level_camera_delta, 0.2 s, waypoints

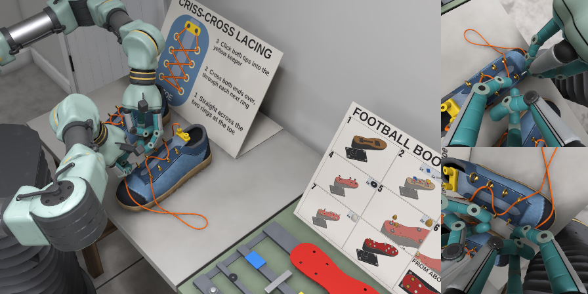R -217 903 873, 29 90 34, -71 43 -55, 8, tips 0 24 113, 6 3 144, -5 3 144. L -186 880 910, -7 88 -47, -78 -34 -53, 21, tips 0 -28 102, 12 -7 147, -12 -7 147. Base. Camera 1000, 0 70 72, 100 0 0

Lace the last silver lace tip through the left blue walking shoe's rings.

R501500498500500500505t500500500i485498491m514498492 L500500500500500500499t500500498i500500500m500501499 B500500500
